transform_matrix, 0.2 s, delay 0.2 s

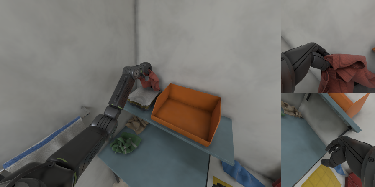R 349 -237 1013, 26 3 -96, 96 11 26, 30, tips 12 18 105, 18 60 105, 3 60 105, -11 61 103, -24 63 92. L 779 201 1352, 68 -14 -72, -70 15 -69, 1, tips 13 -34 103, 18 -49 105, 4 -47 105, -11 -41 102, -24 -43 92. Base. Head 20 34. Camera 137 30 1627, 77 28 -57, 34 -94 0
right matrix: -0.118 0.958 0.261 0.349 0.993 0.114 0.032 -0.237 0.001 0.263 -0.965 1.013; gripper: 0.030; thumb: 0.012 0.018 0.105; index: 0.018 0.060 0.105; middle: 0.003 0.060 0.105; ring: -0.011 0.061 0.103; little: -0.024 0.063 0.092
left matrix: -0.201 -0.704 0.681 0.779 -0.979 0.148 -0.136 0.201 -0.005 -0.695 -0.719 1.352; gripper: 0.001; thumb: 0.013 -0.034 0.103; index: 0.018 -0.049 0.105; middle: 0.004 -0.047 0.105; ring: -0.011 -0.041 0.102; little: -0.024 -0.043 0.092
base: 0.000 0.000 0.000
head: 0.352 0.602

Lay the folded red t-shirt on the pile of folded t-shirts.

right matrix: -0.118 0.958 0.261 0.349 0.993 0.114 0.031 -0.237 0.001 0.263 -0.965 1.013; thumb: 0.013 0.018 0.105; ring: -0.010 0.060 0.103; little: -0.023 0.063 0.092
left matrix: -0.201 -0.692 0.693 0.770 -0.979 0.143 -0.142 0.203 -0.001 -0.708 -0.707 1.346; gripper: 0.000; thumb: 0.015 -0.054 0.094; index: 0.017 -0.034 0.100; middle: 0.004 -0.041 0.102
head: 0.350 0.604
